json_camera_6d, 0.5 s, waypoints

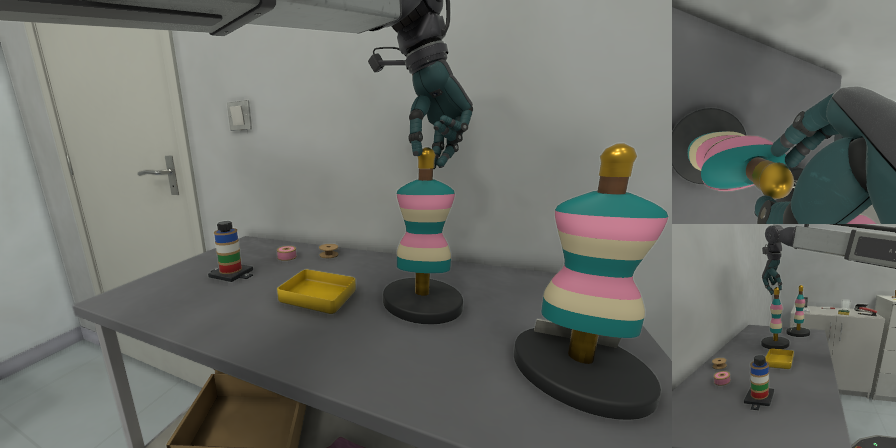R 154 -116 510, -23 96 -16, 79 28 55, 35, tips 15 22 122, 24 73 123, 6 72 123, -9 31 79, -18 32 70. Base. Camera 1094, -4 -97 -25
{"arm": {"position": [0.154, -0.116, 0.510], "rotation": [-0.569, 0.003, 0.823, 0.791, 0.276, 0.546], "gripper": 0.035, "thumb": [0.015, 0.022, 0.122], "index": [0.024, 0.073, 0.123], "middle": [0.006, 0.072, 0.123], "ring": [-0.009, 0.031, 0.079], "little": [-0.018, 0.032, 0.070]}, "base": [0.000, 0.000, 0.000]}

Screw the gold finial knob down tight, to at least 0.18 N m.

{"arm": {"position": [0.150, -0.116, 0.511], "rotation": [-0.960, 0.258, -0.108, -0.057, 0.200, 0.978], "gripper": 0.035, "thumb": [0.015, 0.022, 0.122], "index": [0.023, 0.073, 0.123], "middle": [0.006, 0.073, 0.123], "ring": [-0.009, 0.031, 0.078], "little": [-0.018, 0.032, 0.071]}, "base": [0.000, 0.000, 0.000]}
